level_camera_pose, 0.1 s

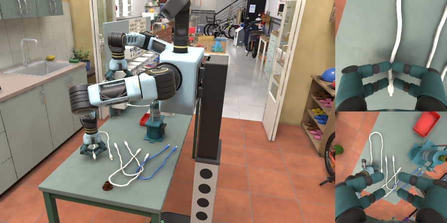R -227 383 1199, -2 100 5, 94 0 35, 22, tips 19 -19 109, 19 19 109, -19 19 109, -19 -19 109. L -346 713 1069, -1 100 1, 94 0 35, 0, tips 19 8 107, 19 -7 107, -19 -11 107, -19 11 106. Base. Camera 722, 1 40 92, 100 -3 0
R443596550498600505594500535022t500500500i500500500m500500500r500500500 L413678517499600501594500535000t500500500i500500500m500500500r500500500 B500500500

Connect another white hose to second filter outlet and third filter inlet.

R436602540498600505594500535023 L401675515t500489491i500516484m500518485r500482485
